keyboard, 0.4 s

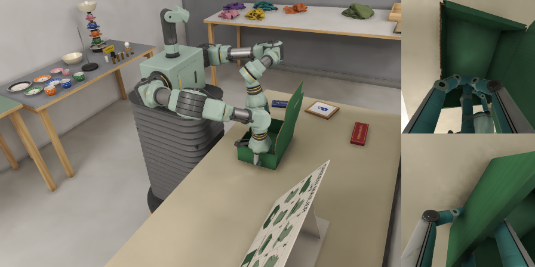R 185 852 977, 9 99 15, 50 -17 85, 3, tips 0 -15 143, 6 4 142, -4 4 142. L 203 754 1113, 18 98 -13, 97 -15 18, 0, tips 0 5 146, 6 -5 146, -6 -5 146. Base. Camera 878, -5 58 82, 100 8 0

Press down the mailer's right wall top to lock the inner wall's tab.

R> z10 L> a47 r11 s18 k3 e12 l7 thumb 0 3 1 index 4 -3 2 middle -4 -3 3
